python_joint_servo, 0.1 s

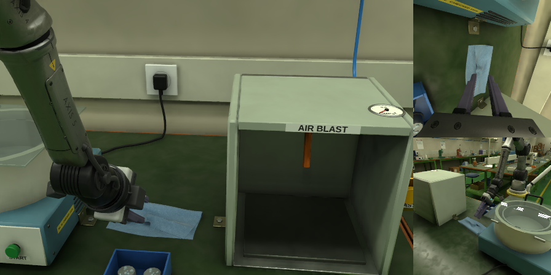R joints 52 9 46 106 1 -27 89, 299 -388 52, 44 -57 -69, 43 -55 72, 26. Camera -261 -85 478, 70 -58 -41, -63 -77 0
arm.servo_j([0.912, 0.160, 0.804, 1.852, 0.012, -0.478, 1.557])
arm.gripper.move(0.026)

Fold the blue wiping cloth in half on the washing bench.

arm.servo_j([0.912, 0.137, 0.789, 1.867, 0.009, -0.446, 1.561])
